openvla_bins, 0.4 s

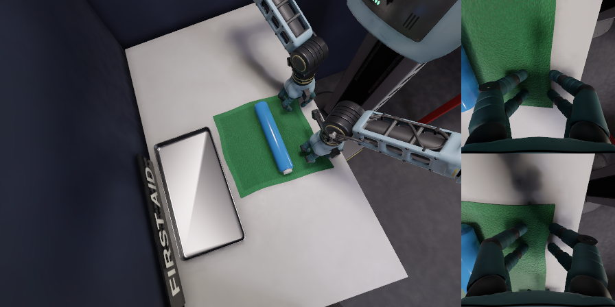R 217 -175 768, 11 30 95, 95 -31 -1, 31, tips 19 -23 131, 19 24 131, -19 24 131, -19 -24 131. L 272 -4 708, 11 30 95, 95 -32 -1, 31, tips 19 24 131, 19 -23 131, -19 -23 131, -19 24 131. Base. Camera 716, -11 -30 -95

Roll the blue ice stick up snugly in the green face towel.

128 127 130 128 128 128 40 128 135 128 128 120 128 128 121 128 128 135 128 128 129 127 128 128 128 41 128 121 128 128 135 127 128 135 127 128 122 128 128 128 128
